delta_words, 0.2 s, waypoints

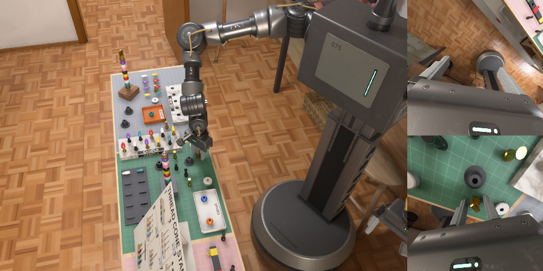R -23 1144 933, 0 100 0, -76 0 65, 37. L 424 758 347, 0 100 0, -63 0 78, 110. Camera 1160, 0 74 67, 100 0 0

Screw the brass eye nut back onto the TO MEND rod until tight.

R right 0 close 37 L right 0
